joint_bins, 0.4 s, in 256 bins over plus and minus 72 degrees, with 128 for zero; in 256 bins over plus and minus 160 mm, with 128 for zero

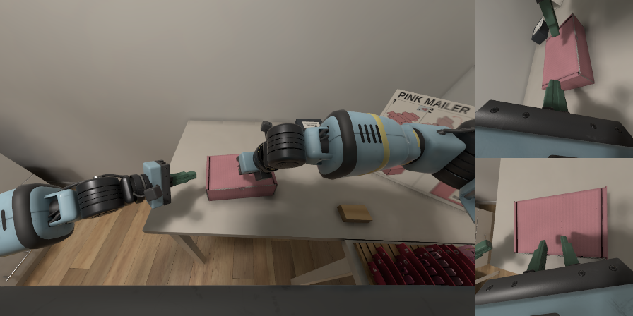R joints 113 31 -94 118 60 -68 78, 492 -30 125, 41 30 -86, 29 -94 -18, 28. L joints 77 67 -73 132 36 -24 -35, 470 138 128, 57 -70 -42, -53 7 -85, 0. Torso joints 412. Base. Head 0 48. Camera 189 0 517, 67 0 -74, 0 -100 0

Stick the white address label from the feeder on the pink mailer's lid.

137 139 110 130 106 123 93 83 157 110 126 118 172 70 136 1 128 128 128 128 128 128
